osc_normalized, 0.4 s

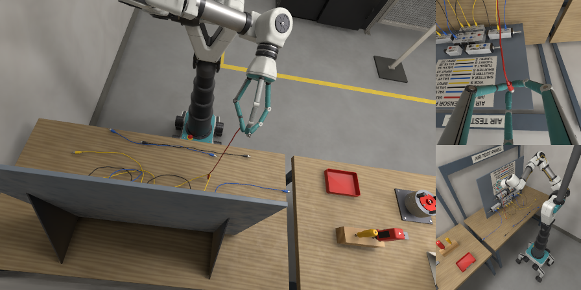R 544 152 1367, 80 -8 -59, 38 83 40, 14, tips 0 -8 199, 15 6 199, -13 8 199. Base. Camera 911 23 1964, -45 7 -89, -10 99 13

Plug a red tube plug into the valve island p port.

[0.033, 0.568, -0.007, -0.010, -0.001, 0.196, 1.00, 0.000, 0.000, 0.000, 0.000, 0.000, 0.000, 0.000, 0.000, 0.000, 0.000, 0.000, 0.000]
